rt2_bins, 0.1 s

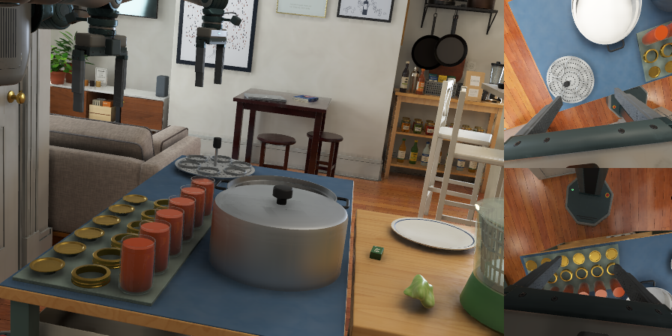R 438 55 290, 0 0 -100, 0 100 0, 128. L 429 568 318, 2 0 -100, 12 -99 1, 128. Base. Camera 1394 -1022 535, -43 87 -25, 88 46 10

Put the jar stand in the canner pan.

0 128 128 128 128 128 128 0 126 132 127 128 127 132 0 128 128 128
